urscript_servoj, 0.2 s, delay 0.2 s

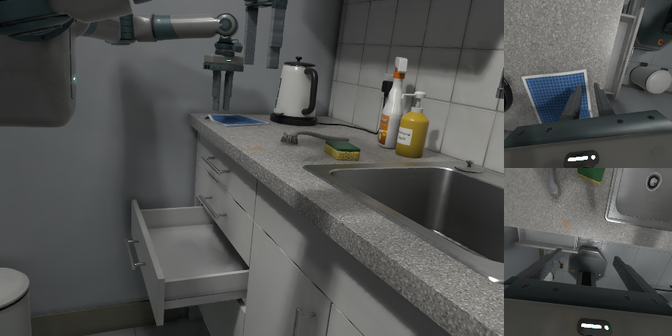R joints 107 8 -83 95 108 -97 89, 518 69 1141, 0 0 -100, 0 -100 0, 128. L joints 80 68 -74 94 87 -97 -48, 580 515 972, -1 0 -100, -95 -30 1, 30. Torso joints 704. Camera 137 -838 1168, 38 89 -27, 93 -37 9
servoj([1.8718, 0.1362, -1.4530, 1.6608, 1.8824, -1.6961, 1.5611]) # right
rq_move(0) # right
servoj([1.4013, 1.1854, -1.2977, 1.6323, 1.5143, -1.6915, -0.8294]) # left
rq_move(195) # left
set_torso([0.704])

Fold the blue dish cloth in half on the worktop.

servoj([1.3925, 1.1833, -1.2996, 1.6306, 1.5062, -1.6772, -0.8298]) # left
